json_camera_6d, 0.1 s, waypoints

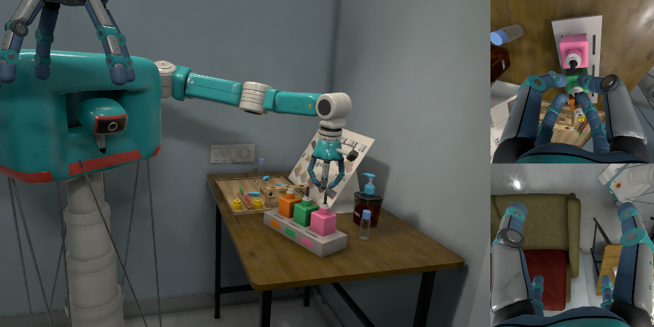R -193 -104 395, -3 97 26, 54 -20 82, 126, tips 0 -73 123, 72 0 123, 0 72 123, -72 0 123. L 220 54 957, -3 94 33, -28 31 -91, 23, tips 0 17 123, 17 0 123, 0 -20 123, -17 0 123. Base. Camera 1222, 3 -97 -26
{"right": {"position": [-0.193, -0.104, 0.395], "rotation": [-0.844, -0.165, 0.511, 0.536, -0.200, 0.820], "gripper": 0.126, "thumb": [0.000, -0.073, 0.123], "index": [0.072, 0.000, 0.123], "middle": [0.000, 0.072, 0.123], "ring": [-0.072, 0.000, 0.123]}, "left": {"position": [0.220, 0.054, 0.957], "rotation": [0.959, 0.124, -0.255, -0.281, 0.311, -0.908], "gripper": 0.023, "thumb": [0.000, 0.017, 0.123], "index": [0.017, 0.000, 0.123], "middle": [0.000, -0.020, 0.123], "ring": [-0.017, 0.000, 0.123]}, "base": [0.000, 0.000, 0.000]}

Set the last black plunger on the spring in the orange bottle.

{"right": {"position": [-0.193, -0.105, 0.396], "rotation": [-0.844, -0.165, 0.510, 0.535, -0.199, 0.821], "gripper": 0.126, "thumb": [0.000, -0.073, 0.123], "index": [0.072, 0.000, 0.123], "middle": [0.000, 0.072, 0.123], "ring": [-0.072, 0.000, 0.123]}, "left": {"position": [0.192, 0.032, 1.040], "rotation": [0.997, 0.059, -0.049, -0.065, 0.312, -0.948], "gripper": 0.027, "thumb": [0.000, 0.020, 0.123], "index": [0.020, 0.000, 0.123], "middle": [0.000, -0.019, 0.123], "ring": [-0.020, 0.000, 0.123]}, "base": [0.000, 0.000, 0.000]}
